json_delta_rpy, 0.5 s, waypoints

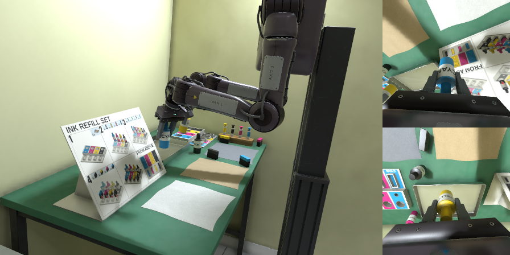R 450 -199 185, 21 0 -98, 1 100 0, 39. L 452 72 185, 29 -19 -94, 55 83 0, 40. Base. Camera 62 1102 499, 26 -93 -25, -95 -29 9

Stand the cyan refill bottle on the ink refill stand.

{"right": {"position": {"x": -0.4, "y": 0.1, "z": 0.5}, "rotation": {"roll": 0.0, "pitch": -0.1, "yaw": 0.0}, "grip": 0.31}, "left": {"position": {"x": -0.7, "y": -0.4, "z": 0.4}, "grip": 0.31}, "base": {"forward": 39.1, "left": -138.2, "turn_left": -5.3}}
